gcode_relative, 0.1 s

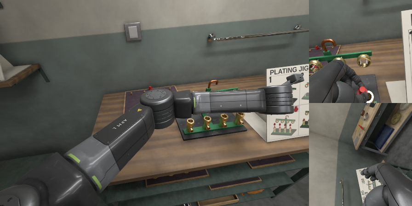R 410 -259 1338, 91 40 10, 40 -81 -43, 96, tips 15 -12 123, 21 106 124, 4 106 125, -13 107 122, -28 104 102. L 664 -17 942, 44 -21 -87, -54 -84 -8, 2, tips 15 -36 124, 16 -60 125, 7 -45 63, -10 -43 56, -22 -41 51. Base. Head 33 32. Camera 125 47 1317, 64 46 -61, 54 -84 -6

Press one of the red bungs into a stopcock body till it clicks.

T1 G91 G1 X-0.1 Y-0.5 Z-0.1
T2 G91 G1 X1.9 Y-2.6 Z-2.6 A-0.4 B-0.1 C0.0 S0.0
